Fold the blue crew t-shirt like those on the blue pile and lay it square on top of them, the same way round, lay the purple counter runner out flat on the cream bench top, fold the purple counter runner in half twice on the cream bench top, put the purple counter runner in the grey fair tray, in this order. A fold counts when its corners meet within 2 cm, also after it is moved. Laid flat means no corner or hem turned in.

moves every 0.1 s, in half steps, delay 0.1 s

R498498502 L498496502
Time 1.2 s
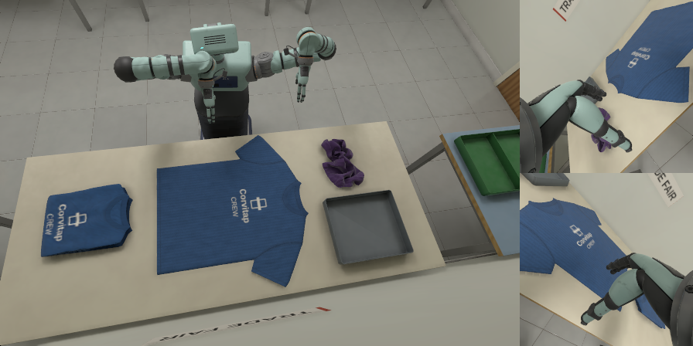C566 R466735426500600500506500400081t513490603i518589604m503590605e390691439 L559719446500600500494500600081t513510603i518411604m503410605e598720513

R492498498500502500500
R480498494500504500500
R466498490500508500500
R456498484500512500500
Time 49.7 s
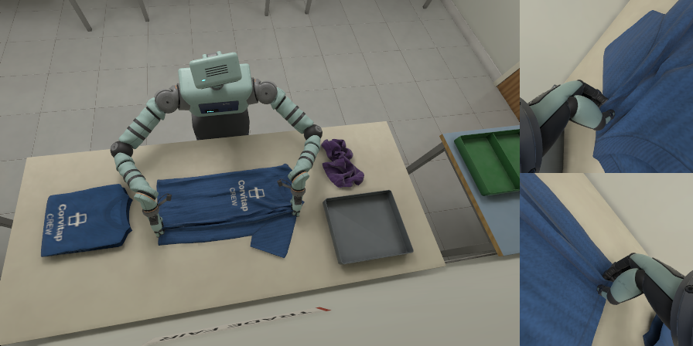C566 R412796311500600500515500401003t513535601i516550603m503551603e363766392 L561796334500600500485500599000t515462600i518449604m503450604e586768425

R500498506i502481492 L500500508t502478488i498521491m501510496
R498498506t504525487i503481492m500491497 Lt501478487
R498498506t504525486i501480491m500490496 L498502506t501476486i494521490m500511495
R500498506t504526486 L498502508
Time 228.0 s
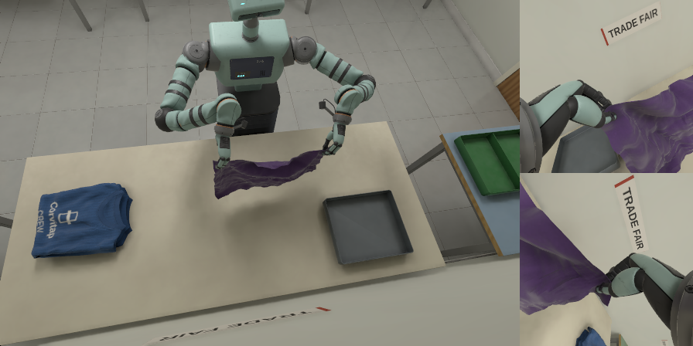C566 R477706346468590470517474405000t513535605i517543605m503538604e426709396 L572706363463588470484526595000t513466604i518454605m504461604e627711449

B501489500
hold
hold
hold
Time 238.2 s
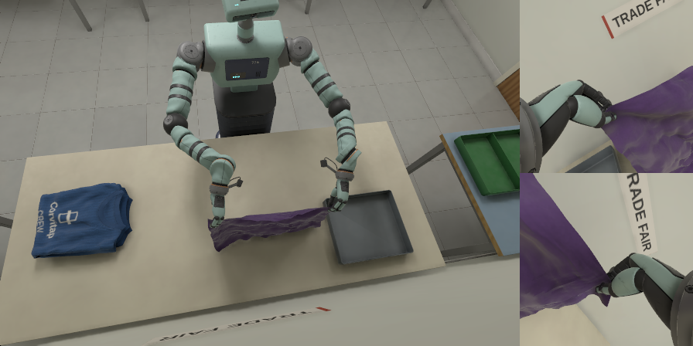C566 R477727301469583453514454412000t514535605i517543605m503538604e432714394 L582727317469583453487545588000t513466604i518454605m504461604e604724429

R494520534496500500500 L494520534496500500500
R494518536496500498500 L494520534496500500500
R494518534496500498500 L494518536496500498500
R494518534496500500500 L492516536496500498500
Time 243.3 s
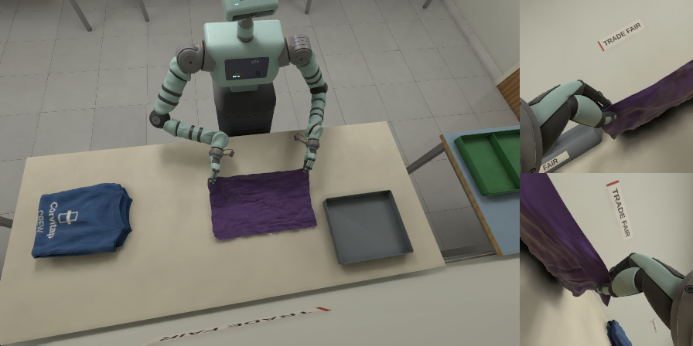C566 R466777360473565429511428431000t514535605i517543605m503538604e404754429 L574777377473565429490572569000t513466604i518454605m504462604e600768495

R494522530496500500500e496512520 L496522530494500500500
R494516524496500500500e498510516 L498516524496500500500
R496512518e500506510 L498510516
L498504508498500500500
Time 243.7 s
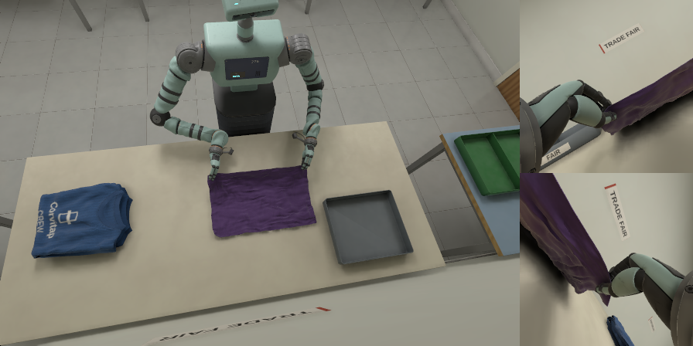C566 R465782367473562426511426434000t514535605i517543605m503538604e403757434 L573782383473562427490574567000t513466604i518454605m504462604e596769503

L500500504
hold
hold
hold
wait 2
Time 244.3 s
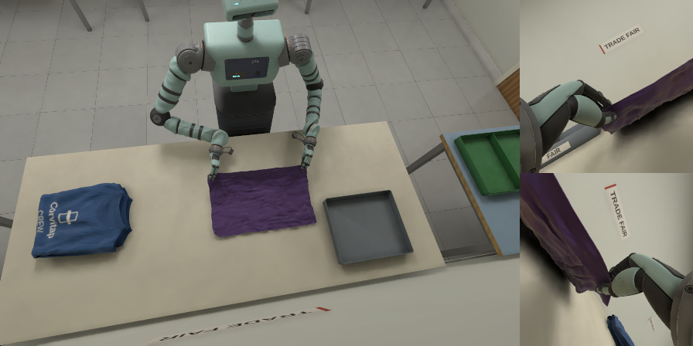C566 R465782367473562426511426434000t514535605i517543605m503538604e402757434 L573782384473562426490574566000t513466604i518454605m504462604e595770503

R498500506502500498500 L498500504504500498500
R498504508506500498500 L498502508506498498500
R498506512510498498500 L498506514510498498500
R496508518514496498500 L496508518514498498500
R496512520516496498500 L496510520516496498500
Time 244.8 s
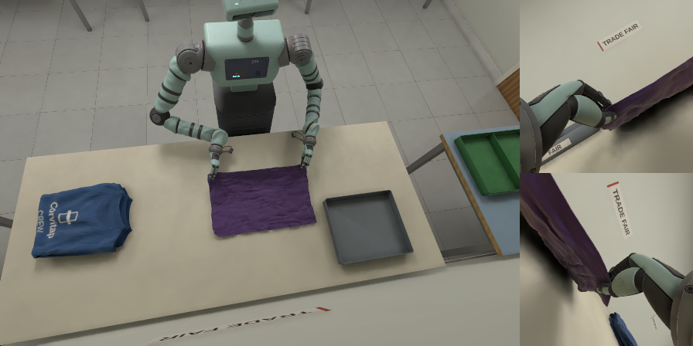C566 R464783369475567430511430429000t514535605i517543605m503538604e401757435 L573784386475567430490570571000t513466604i518454605m504462604e596769505

R496512520518496498500 L496512520518496498500
R496512520520496496500 L496514520520496498500
R496512520520496496500 L496512520520496498500
R496512518518496498500 L496512518520496496500
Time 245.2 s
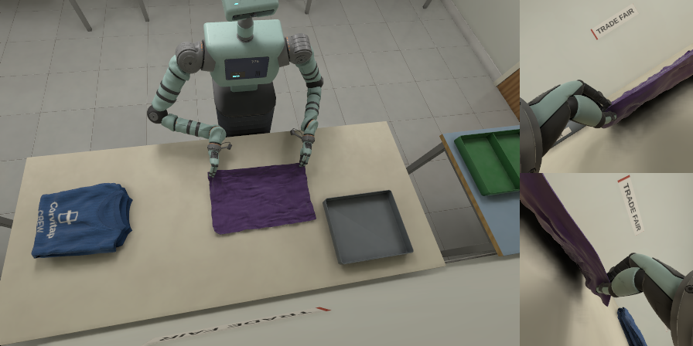C566 R464787373479577439512440420000t513535605i517543605m503538604e398755437 L572787390478576439488560579000t513466604i518454605m504462604e595769507

R496512516518496498500e486486496 L496512516518496496500
R496512514520496496500 L496510514518496496500
R496510514520496496500 L498510514520496496500
R496510514520496496500 L498510512520496496500
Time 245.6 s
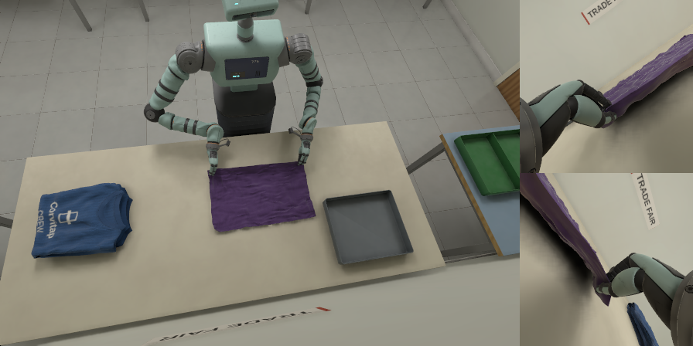C566 R463791376482585451513452413000t513535605i517543605m503538604e395753436 L572791394482585450487548587000t513466604i518454605m504462604e595769507

R496510512518496494500 L498508512518496496500
R498508510518498496500 L498508512518498494500
R498506508516498496500 L498506510516498496500
R498504506512498496500 L498504506512498498500
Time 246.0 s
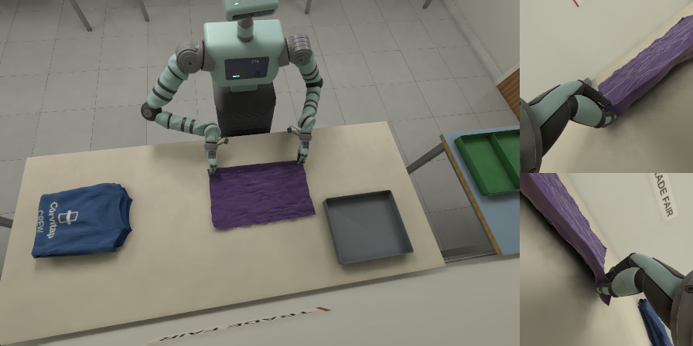C566 R463794379486592463514465408000t513535605i517543605m503538604e393751436 L571794396486592463486536592000t514466604i518454605m504462604e595769505

R498502506508498498500 L498502504508498498500
L500500504
hold
hold
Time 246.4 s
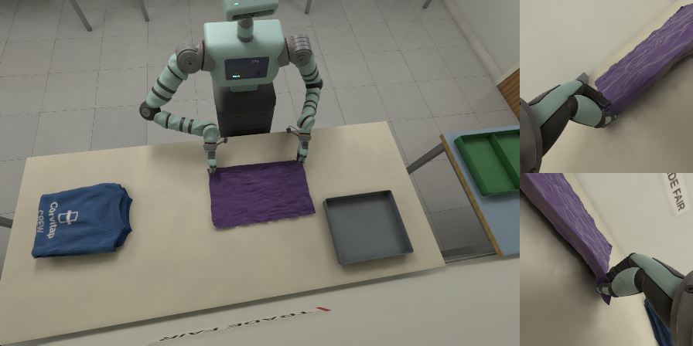C566 R463794380487594467515469406000t513535605i517543606m503539605e393750436 L571795397487594467486531594000t514466604i518454605m504462604e595770504

hold
hold
hold
L502498500
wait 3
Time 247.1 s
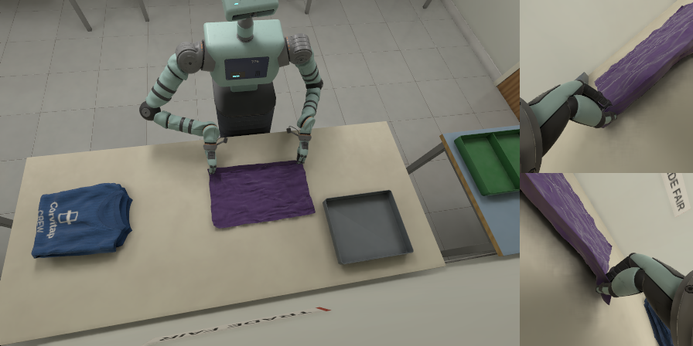C566 R463794380487594467515469406000t513535605i517543606m503539605e393750436 L571795397487594467486531594000t514466604i518454605m504461604e595770504

Rt501519492i499487495m501496498 L500498502t501485494i499510496m500503498
R498500504t500512495i500492497m500500499 L500498504t500492497i499505498m500498499
Rt499498499i500505500m500509501 Lt499504500i500496500m500489501
R500498504t498501499i499502500m500504500 L500498504i500498500m500492501
R500496504t499497499i500510501m500509501 L500498504t499510501i500493501m500487501
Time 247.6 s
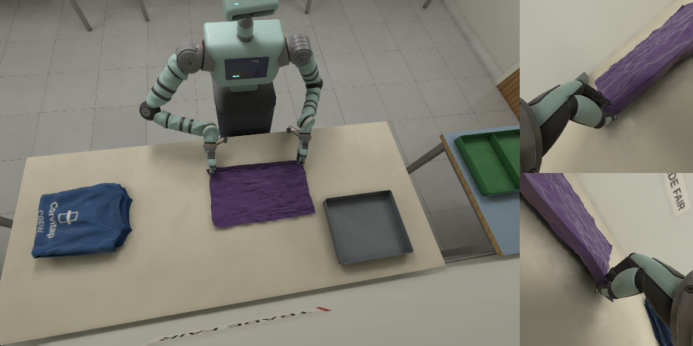C566 R462795380487594467514469406000t513532605i518543606m503543605e393750436 L571795397487594467486531594000t513467604i518453605m504455605e595770504

R500496504t500500499i500508500m500503500 L500496504t499505501i500497501m500495501
R498496508502500500500t500495499i500512498m500507501 L500496508502500500500t500507500i500493500m500493500
R498496512504500500500t500499500i500502498m500501500 L498496512504500500500t500502500i500498500m500499500
R496496516506500500500t500494500i500504499m500505500 L498496516506500500500t500505500i500495500m500496500
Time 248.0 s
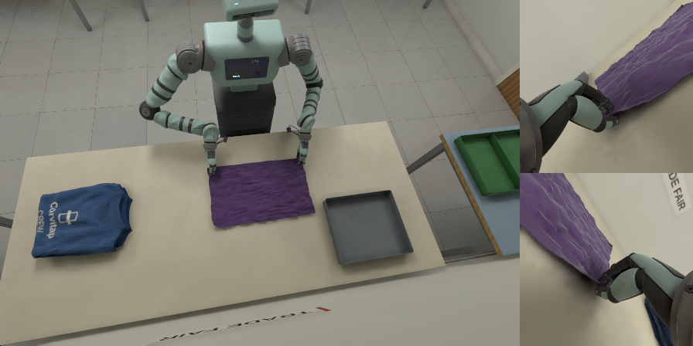C566 R462795381487594468515470406008t512530604i518551605m504550606e392750437 L571795398487594468486530594016t513475604i518447605m503446605e595769505

R496496518506500498500e492492500 L498496520506500500500t500502500i500498500m500498500
R496496520506500498500t500492500i500506501m500508500 L498498520508500498500t500503500i500497500m500497500
R494496520508498500500t500497500i500502501m500503500 L498498520508500498500
R494496520508498500500t500495500i500505500m500505500 L498496520506500500500t500503500i500498500m500498500
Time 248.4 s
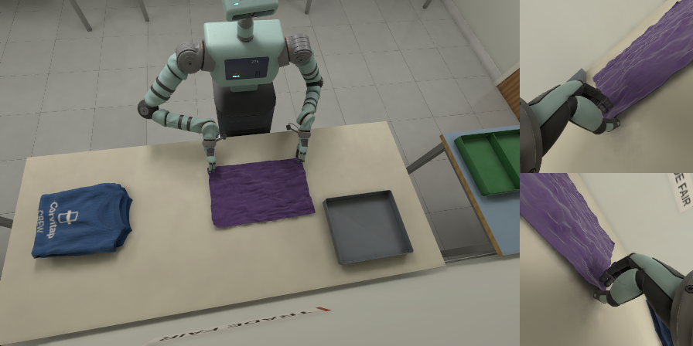C566 R461794386488596474515475404020t512523604i518556606m504556605e390749438 L571795403488596474486525596022t512478604i518443606m503443605e596769507

R496496520506500500500t500498500i500502500m500502500 L500496520506498500500i500498500m500498500
R496498520508500500500t500496500i500504500m500503500 L500496520508498500500t500502500m500498500
R496498518508500500500i500502500 L498496520508500500500t500502500i500498500m500498500
R496496516506500498500i500502500m500502500 L500496518506500498500
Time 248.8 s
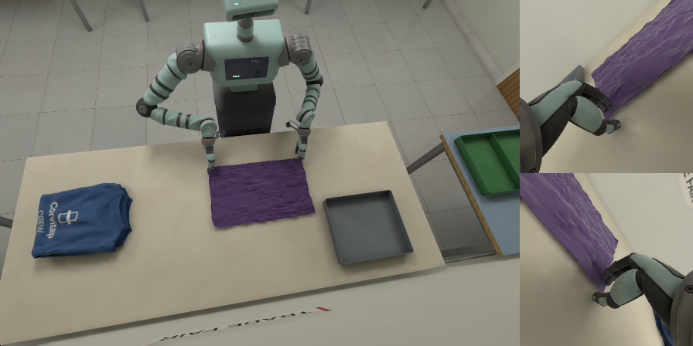C566 R460794390488597479515481403027t512520604i518559605m503559605e389748439 L571794407488597479485519597027t512480604i518441606m503441605e596768508

R496494512504500498500t501498500i500502500m500502500 L500496512504500498500t500502500i500498500m500498500
R498488506504500498500 L500488506506500498500i500499500m500499500
R500478500506500498500t500497500i500502500m500502500 L500478500506500498500t500502500i500498500m500498500
R500466494510500496500i500502500m500502500 L500466494508500496500t501503500i500498500m500498500
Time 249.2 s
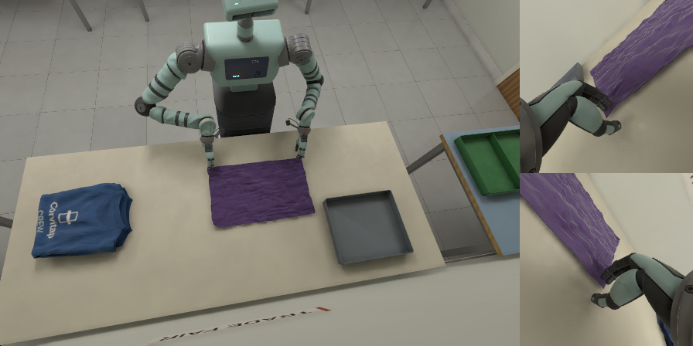C566 R460792391490598483515484402031t513518604i518561605m503561605e388747439 L571792409490598483485516598030t512482604i518439606m503439605e596768507

R498458492512500494500i500502500m500502500e488468480 L500458492512500492500m500498500
R498454494512498492500t500497500i500503500m500503500e488462478 L500454492512500492500t500503500i500497500m500497500
R498452494512498492500 L500452494512498492500t500502500i500498500
R500452494512500492500t500496500i500504500m500504500 L502452494514498492500t500504500i500496500m500496500
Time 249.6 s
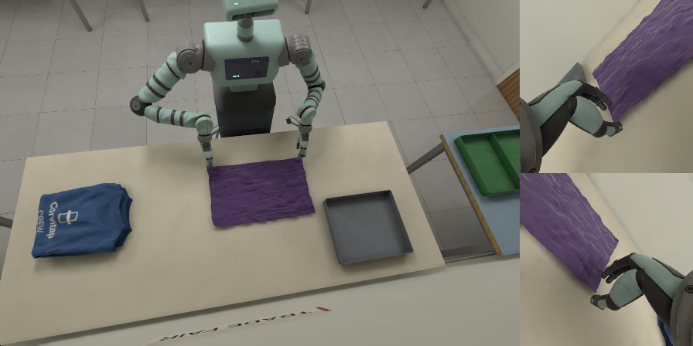C566 R460783390495600492515493401037t512515604i518564605m503564605e385739435 L571783407495600492485508599037t513485604i518436606m503436606e597769497

R500454492512500492500t500498500i500502500m500502500 L502454492512500492500t500502500i500498500m500498500
R498464494510500494500t500497500i500503500m500503500 L500464494510500494500t500503500i500497500m500498500e504496450
R500474496506500496500 L500474498508500496500e502496462
R500484500i500501500 L500484500m500499500
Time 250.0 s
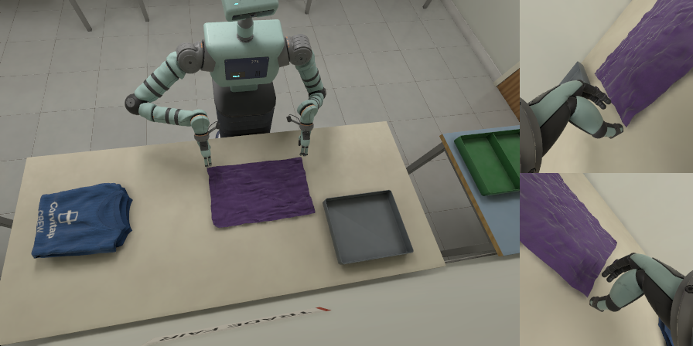C566 R460775388500600499515499401043t512512604i518567605m503567605e384733432 L571775406500600500485500599042t513488604i518433606m503433606e598769486

R500492502502500500500
hold
L502498502
hold
hold
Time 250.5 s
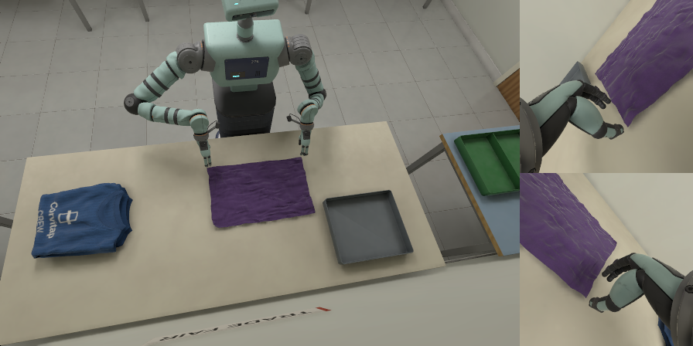C566 R460775388500600500515500401044t512511604i518567605m503568605e384733431 L571775405500600500485500599043t513489604i518432606m503433606e597769485

hold
R502500500
hold
R500498502
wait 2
R504498492500504500500t500502500i500499500m500499500
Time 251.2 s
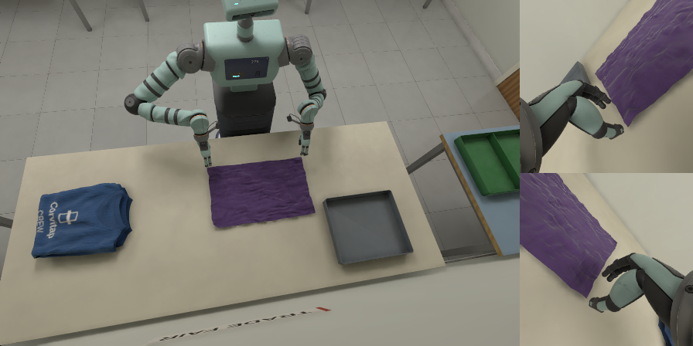C566 R460775388500600500515500401044t512511604i518567605m503568605e384733431 L571775405500600500485500599043t513489604i518432606m503433606e598769485

R508500480498508500500t501508500i500495500m500497500
R510500464498512500500t500505500m500495500
R514502452500518500500t500502500i500498500m500499500
R518504444498522500500t500507499i500495499m500496499
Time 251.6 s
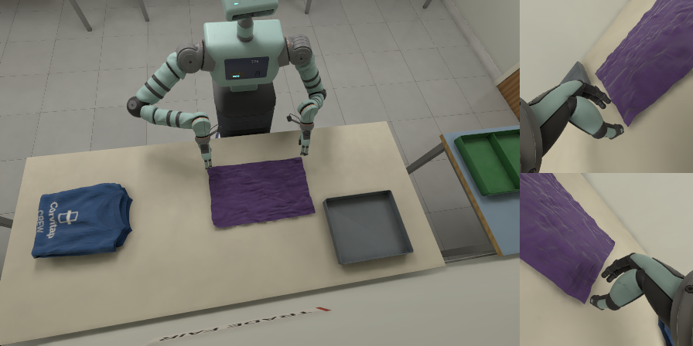C566 R461776383500600500509500400036t513516604i518564606m503565605e387735429 L571775406500600500485500599043t513489604i518432606m503433606e598769485

R520504438498524502500t500504500i500495500m500495500
R520504436498524502500i500495500
R520504434498524500500t500502500i500496500m500495500
R520504434496526500500t500503500i500495500m500495500
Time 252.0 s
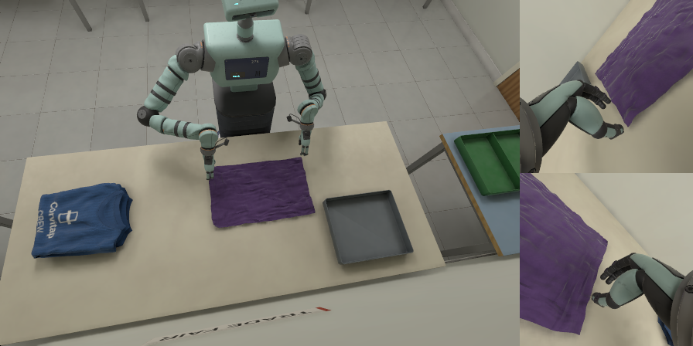C566 R466778368499600500489500401026t513520604i518558605m503560605e401741418 L571775405500600500485500599043t513489604i518432606m503433606e598769485

R520504434496526500500t500503500i500495500m500495500
R518506434496524500500t500503500i500495500m500495500e556500464
R520504434498524500500t500503500i500497500m500496500
R520504434498526500500t500503500
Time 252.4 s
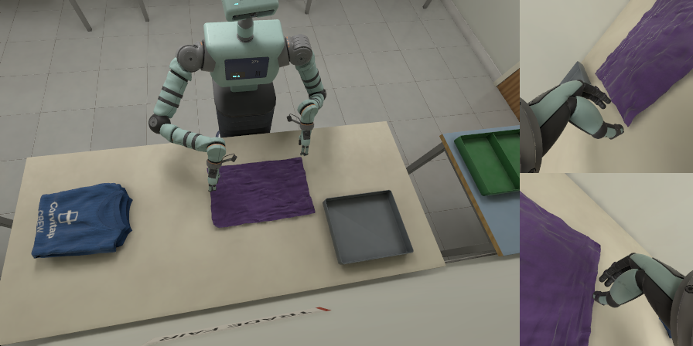C566 R470779353499600499471498404017t513523604i518552605m503554605e414742411 L571775405500600500485500599043t513489604i518432606m503433606e598769485

R520504434496526500500t500501500i500499500
R518506436496526500500t500506499i500495499m500497499
R518508436498524500500t500501500i499500500m500499500
R514516440496520500500t500503499i500499499m500499499
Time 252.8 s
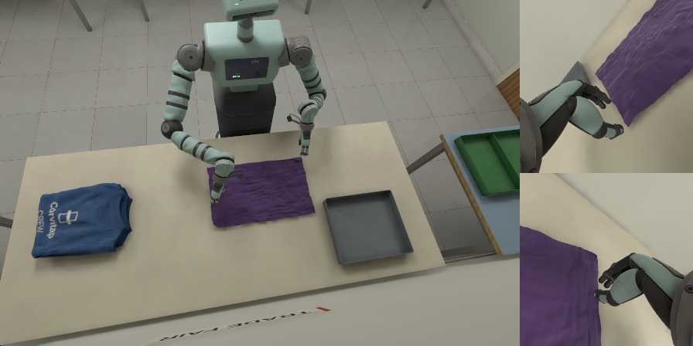C566 R475781338499600499452498412010t513527604i518549605m503551605e429740404 L572775405500600500485500599043t513489604i518432606m503433606e598769485

R510524446496516500500t500499500i500502500m500501500
R506530456498510500500t500499501
R500534466i500502501
R498530478
